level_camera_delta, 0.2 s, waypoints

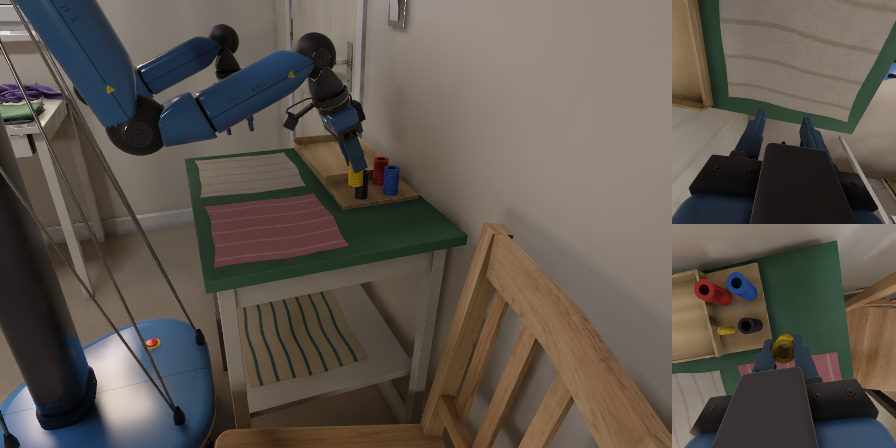R 45 325 856, 36 93 12, 33 -1 -94, 28. L -258 360 1197, 9 100 3, -95 9 -31, 50. Base. Camera 1251, 1 48 88, 100 -1 0

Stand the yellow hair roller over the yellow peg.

R500488548500500500472 L500500500 B500500500
